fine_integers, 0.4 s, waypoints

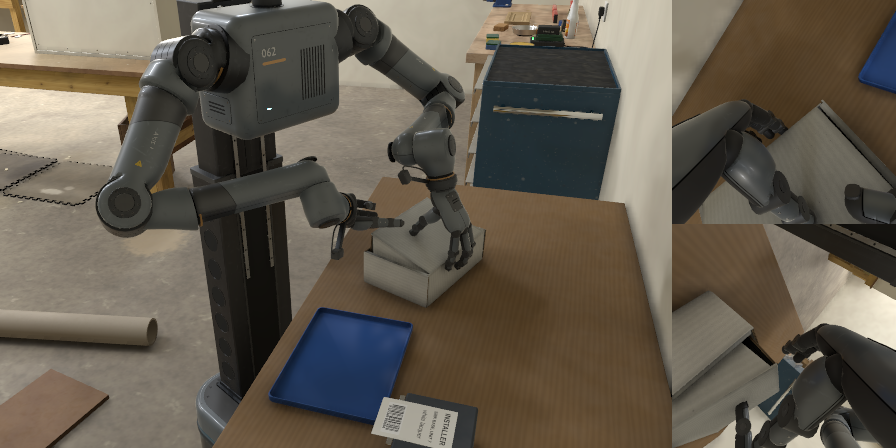R 315 74 137, 40 87 -29, -89 29 -36, 96, tips 17 -13 122, 29 106 123, 6 107 125, -13 40 67. L 423 118 95, -37 -2 -93, -93 -5 37, 96, tips 17 12 122, 28 -97 126, 6 -107 125, -18 -107 121. Base. Camera 1067 -804 741, -63 62 -47, 70 71 -2
31545,7403,13733,-13107,13678,5208,9600,1667,-1268,12170,2908,10623,12340,560,10689,12451,-1310,4018,6676,42292,11766,9516,20604,-19554,-3743,9600,1713,1164,12194,2817,-9721,12559,560,-10705,12459,-1800,-10707,12106,0,0,0

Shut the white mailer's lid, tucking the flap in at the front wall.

32985,1753,15733,-12256,14733,5375,6881,1671,723,12389,2761,9007,12490,560,9061,12450,-1302,4010,6787,41584,11904,8316,21574,-20560,-2193,9440,1710,863,12294,2814,-9702,12576,560,-10626,12474,-1831,-10649,12096,7,0,4
